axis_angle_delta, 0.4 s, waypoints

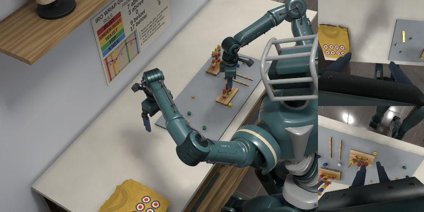R 381 -91 950, 0 0 -100, -61 79 0, 31. L 390 342 1087, 0 0 -100, 0 -100 0, 110. Base. Camera -439 1055 2289, 52 -46 -72, -73 -68 -10

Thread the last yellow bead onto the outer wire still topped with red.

right position: -1.2 1.1 -2.0; rotation: 0.00 0.00 -1.00 26.3
left position: 0.0 0.0 0.0
base: 0.0 0.0 0.0
